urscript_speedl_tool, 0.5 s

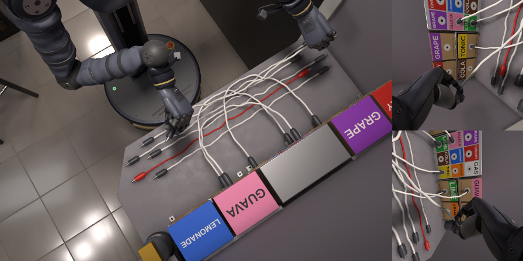R -63 937 193, -28 73 -63, 85 -11 -51, 5, tips 13 33 125, 16 60 125, 7 45 63, -10 43 56, -22 42 51. L 387 916 462, 72 68 15, -19 -2 98, 4, tips 15 -33 124, 16 -60 125, 7 -45 62, -11 -43 56, -22 -42 51. Camera 1117, 0 98 20, 100 0 0

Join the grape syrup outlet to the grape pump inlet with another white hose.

speedl(in_tool([0.016, 0.182, -0.089, -0.51, 0.11, -0.41]), a=5) # right
rq_move(255) # right
set_thumb([0.002, 0.023, -0.010]) # right
set_index([0.006, -0.024, -0.012]) # right
set_middle([0.000, 0.000, 0.000]) # right
set_ring([0.000, 0.000, 0.000]) # right
set_little([0.000, 0.000, 0.000]) # right
speedl(in_tool([-0.013, -0.117, -0.034, 0.40, -0.07, 0.53]), a=5) # left
rq_move(255) # left
set_thumb([0.000, -0.026, -0.010]) # left
set_index([0.006, 0.025, -0.012]) # left
set_middle([0.000, 0.000, 0.000]) # left
set_ring([0.000, 0.000, 0.000]) # left
set_little([0.000, 0.000, 0.000]) # left
